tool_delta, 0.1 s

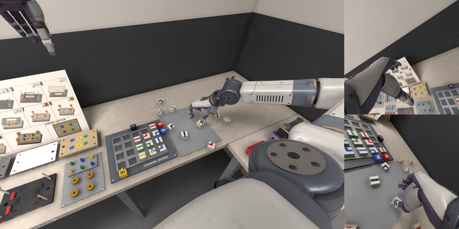R 121 503 467, 0 100 0, -79 0 61, 39, tips 16 20 124, 24 73 126, 6 74 126, -10 40 66, -21 39 59. L -325 135 394, 0 100 0, 61 0 -79, 96, tips 15 12 123, 21 -106 124, 4 -106 125, -13 -107 122, -28 -104 102. Base. Camera 1430, 0 71 70, 100 0 0

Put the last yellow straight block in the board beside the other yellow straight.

R479486514500500515501t500500500i500500500m500500500r500500500l500500500 L500500500 B500500500
